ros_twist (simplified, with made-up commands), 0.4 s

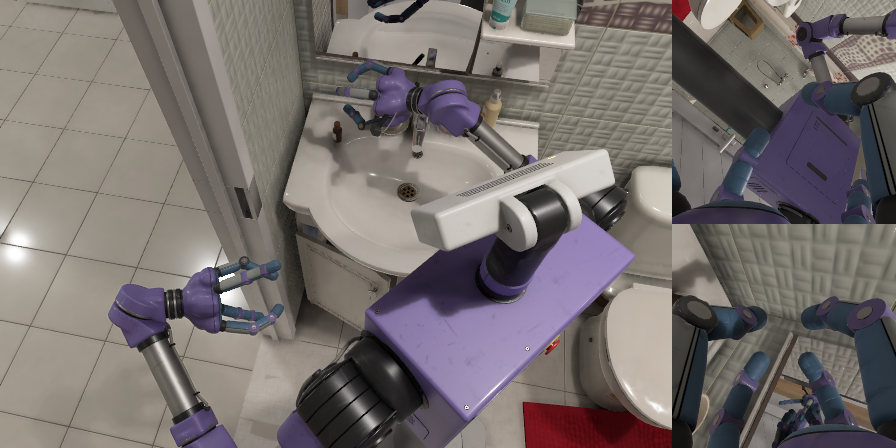R 637 -267 1100, 88 26 -40, 47 -58 67, 52, tips 0 -36 179, 36 0 179, 0 36 178, -36 0 179. L 360 189 1050, -45 -86 -22, 88 -48 6, 52, tips 0 36 179, 146 0 157, 0 -36 178, -137 0 165. Camera -78 351 2085, 40 -31 -86, -64 -77 -3

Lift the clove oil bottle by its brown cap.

right_twist: {linear: {x: 0.058, y: 0.023, z: -0.092}, angular: {x: -0.36, y: 0.73, z: 0.25}}
right_gripper: {position: 0.052}
right_thumb: {thumb_x: 0.000, thumb_y: 0.000, thumb_z: 0.000}
right_index: {index_x: 0.000, index_y: 0.000, index_z: 0.000}
right_middle: {middle_x: 0.000, middle_y: 0.000, middle_z: 0.000}
right_ring: {ring_x: 0.000, ring_y: 0.000, ring_z: 0.000}
left_twist: {linear: {x: 0.036, y: -0.151, z: -0.119}, angular: {x: -0.14, y: 0.25, z: 0.24}}
left_gripper: {position: 0.052}
left_thumb: {thumb_x: 0.000, thumb_y: 0.000, thumb_z: 0.000}
left_index: {index_x: 0.000, index_y: 0.000, index_z: 0.000}
left_middle: {middle_x: 0.000, middle_y: 0.000, middle_z: 0.000}
left_ring: {ring_x: -0.002, ring_y: 0.000, ring_z: -0.001}
